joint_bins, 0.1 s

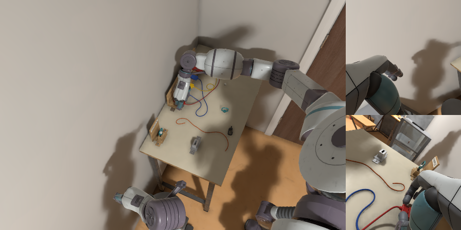R joints 57 49 -37 79 94 -80 -77, 689 -363 814, 1 0 -100, 3 100 0, 10, tips 25 36 133, 27 76 135, 9 56 78. L joints 64 56 -26 140 54 -104 55, 550 241 1130, 0 0 -100, -100 0 0, 119, tips 21 14 152, 30 -130 154, 6 -130 154. Torso joints 494. Base. Camera 314 372 2130, 26 -43 -87, -90 -44 -5

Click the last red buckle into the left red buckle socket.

129 127 128 126 128 127 127 0 129 136 123 130 122 123 128 128 129 128 128 128 128 128 128 128 255 128 128 128 128 128 128 128 128 128 128 128 128 128
